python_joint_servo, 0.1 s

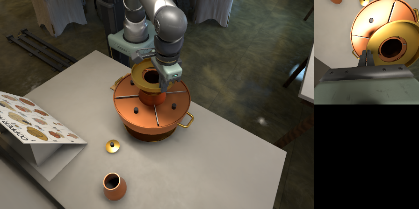R joints 55 42 26 55 -17 86 -93, 508 -431 1003, 0 1 -100, -86 52 1, 2. Torso joints 407. Base. Camera 709 -803 1456, -31 53 -79, 82 57 6
arm.servo_j([0.959, 0.741, 0.451, 0.953, -0.296, 1.508, -1.621])
arm.gripper.move(0.002)
torso.move(0.407)
base.move(0.000, 0.000, 0.000)

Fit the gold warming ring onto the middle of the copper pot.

arm.servo_j([0.963, 0.745, 0.449, 0.969, -0.296, 1.497, -1.622])
arm.gripper.move(0.000)
